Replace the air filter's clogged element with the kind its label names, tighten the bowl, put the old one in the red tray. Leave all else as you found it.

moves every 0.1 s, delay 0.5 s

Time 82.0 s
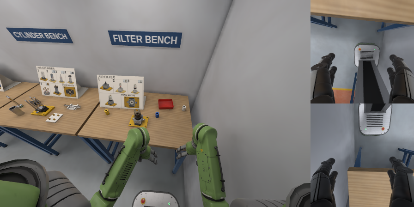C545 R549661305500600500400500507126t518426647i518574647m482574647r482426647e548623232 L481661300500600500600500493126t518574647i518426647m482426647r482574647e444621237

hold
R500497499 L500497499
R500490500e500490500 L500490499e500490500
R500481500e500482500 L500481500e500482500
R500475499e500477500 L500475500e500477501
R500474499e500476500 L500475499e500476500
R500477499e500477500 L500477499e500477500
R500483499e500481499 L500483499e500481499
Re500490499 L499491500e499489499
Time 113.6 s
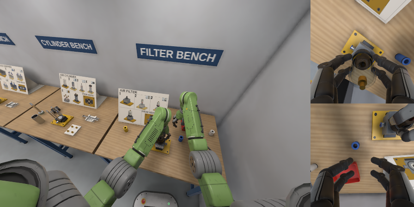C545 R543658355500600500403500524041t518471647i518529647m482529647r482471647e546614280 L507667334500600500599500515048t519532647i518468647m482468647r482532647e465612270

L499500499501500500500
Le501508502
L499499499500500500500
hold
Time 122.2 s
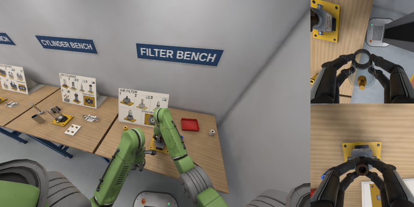C545 R507669335500600500403500525007t519490647i518512647m482510647r482489647e537624266 L477657297500600500494500400032t519524646i518476646m482475646r482523646e443621233

Rm500484492 Li502525491m502526490r502476491
R500493499 Li502525491m502526490r502476491
R500481499 Li502525491m502526490r502476491
R500471499 Li502525491m502526490r502476491
R501466500 Li502525491m502526490r502476491
R505471502e500479504 Li502525491m502526490r502476491
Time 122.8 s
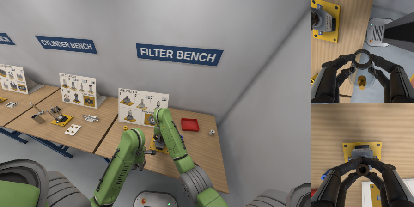C545 R507669335500600500403500525001t519493646i518510646m482509645r482493646e537624266 L477657297500600500494500400032t519524646i518476646m482475646r482523646e443621233

R512483506e503482504 Li502525491m502526490r502476491e500500500
R522496513 Li502525491m502526490r502476491
R533506519 Li502525491m502526490r502476491
R540511524 Li502525491m502526490r502476491
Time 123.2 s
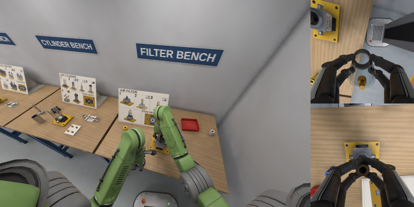C545 R507661335500600500403500525001t519493646i518510646m482509645r482493646e536619267 L477657297500600500494500400032t519524646i518476646m482475646r482523646e443621233

R544513527 Li502525491m502526490r502476491
R545513528 Li502525491m502526490r502476491
R546513528 Li502525490m502526490r502476491
R545512527 Li502525490m502526490r502476491
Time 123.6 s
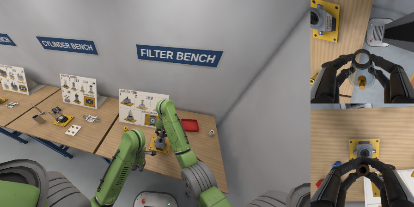C545 R514657340500600500403500525001t519493646i518510646m482509645r482493646e539616270 L477659297500600500494500400032t519524646i518476646m482475646r482523646e443623233

R545512527 Li502525491m502526490r502476491
R545513528 Li502525491m502526490r502476491
R545513528i501482491m501484492r501516492 Li502525491m502526490r502476491
R545513528 Li502525491m502526490r502476491
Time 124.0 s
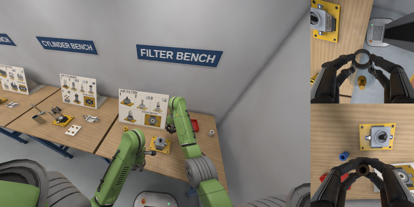C545 R532663351500600499403500525001t519493646i518510646m482509645r482493646e544617278 L477659297500600500494500400032t519524646i518476646m482475646r482523646e442623232

R545512528 Li502525491m502526490r502476491
R540511525 Li502525491m502526490r502476491
R531508519 Li502525490m502526490r502476491
R520505512 Li502525490m502526490r502476491
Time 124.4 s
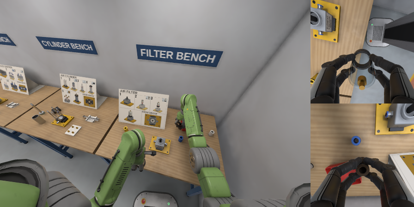C545 R551669363500600499403500525001t519493646i518510646m482509645r482493646e550616289 L477659296500600500494500400032t519524646i518476646m482475646r482523646e442623232

Li502525491m502526490r502476491
R501499500 Li502525491m502526490r502476491
Li502525491m502526490r502476491
Ri501482491m501484492r501516493 Li502525490m502526490r502476491
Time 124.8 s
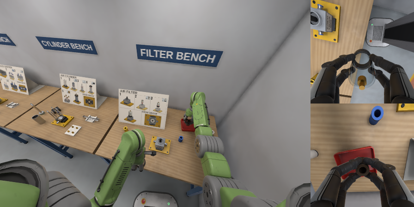C545 R569674374500600499403500525001t519493646i518510646m482509645r482493646e558611300 L476659296500600500494500400032t519524646i518476646m482475646r482523646e442623232

Ri501482491m501484492r501516493 Li502525490m502526490r502476491
R499501499i501482491m501484492r501516493 Li502525491m502526490r502476491
R499509499i501482491m501484492r501516492 Li502525491m502526490r502476491
R500517499i501482491m501484492r501516492 Li502525491m502526490r502476491
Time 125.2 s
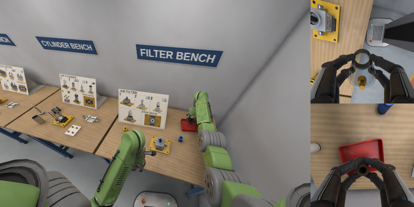C545 R573675377500600500403500525001t519493646i518510646m482509645r482493646e559611301 L476659296500600500494500400032t519524646i518476646m482475646r482523646e442622232

R500520499i501482491m501484492r501516492 Li502525490m502526490r502476491
R500518499i501482491m501484492r501516492 Li502525490m502526490r502476491
R499514498i502482491m502484492r502516492 Li502525490m502526490r502476491
R500509498i502482491m502484492r502516492 Li502525491m502526490r502476491
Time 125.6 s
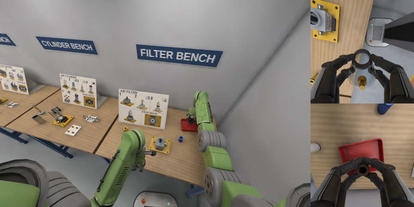C545 R573676377500600500403500525001t519493646i518510646m482509645r482493646e559611301 L476659296500600500494500400032t519524646i518476646m482475646r482523646e442623232

R500504499i502482491m502484492r502516492 Li502525491m502526490r502476491
Ri502482491m502484492r502516492 Li502525490m502526490r502476491
Ri502482491m502484492r502516492 Li502525490m502526490r502476491
Ri502482491m502484492r502516492 Li502525490m502526490r502476491
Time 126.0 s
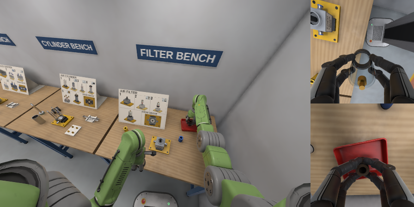C545 R573684377500600499403500525001t519493646i518510646m482509645r482493646e559613301 L476659296500600500494500400032t519524646i518476646m482475646r482523646e442623232

Rt498509496i501486494m501488495r501512495 Li502525491m502526490r502476491
Rt499503498i500495498m500496498r500504498 Li502525491m502526490r502476491
Rt500499500i500501500m500501500r500499500 Li502525490m502526490r502476491
Rt500499500i500501500m500501500r500499500 Li502525490m502526490r502476491
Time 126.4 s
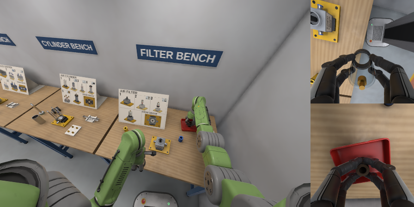C545 R573686377500600500403500525001t519493646i518510646m482509645r482493646e559614302 L477659296500600500494500400032t519524646i518476646m482475646r482523646e442623232

Rt500498500i500501500m500501500r500499500 Li502525490m502526490r502476491
Rt500498500i500502500m500502500r500498500 Li502525491m502526490r502476491
Rt500493500i500505500m500506500r500493500 Li502525491m502526490r502476491
Rt499486500i500513500m500514500r500485500 Li502525490m502526490r502476491
Rt499479500i500521500m500522500r500477500 Li502525490m502526490r502476491
Rt499486500i500516500m500516500r500483500 Li502525490m502526490r502476491
Ri500507500m500507500r500492500 Li502525490m502526490r502476491
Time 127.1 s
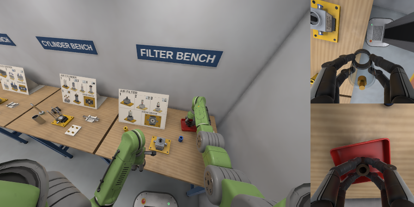C545 R573686377500600500403500525006t520490646i518513646m482511646r482491646e559614302 L477659296500600500494500400032t519524646i518476646m482475646r482523646e442623232

Ri500499500 Li502525490m502526490r502476491
Li502525490m502526490r502476491
R499498499 Li502525491m502526490r502476491
Li502525491m502526490r502476491
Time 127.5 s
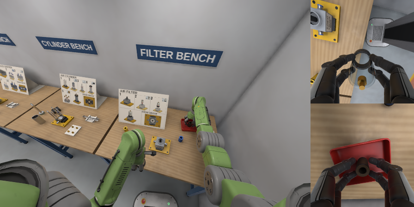C545 R573686377500600500403500525042t519471646i518530646m482529646r482472646e559614301 L476659296500600500494500400032t519524646i518476646m482475646r482523646e442622232

Li502525490m502526490r502476491
R500497499 Li502525490m502526490r502476491
R500488499 Li502525490m502526490r502476491
R500478498 Li502525490m502526490r503476491
R501469498 Li503525490m503526490r503476491
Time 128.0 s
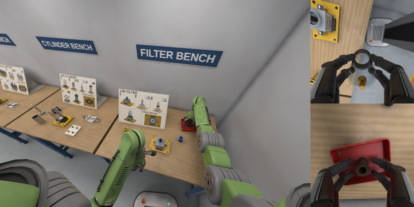C545 R573686377500600500403500525042t518470646i518529646m482530646r482471646e559614301 L476659296500600500494500400032t519524646i518476646m482475646r482523646e442622232

R504466496 Li503525490m503526490r503476491
R512473492 Li503525490m503526490r503476491
R522484487 Li503525490m503526490r503476491
R534492481 Li503525490m503526490r503476491
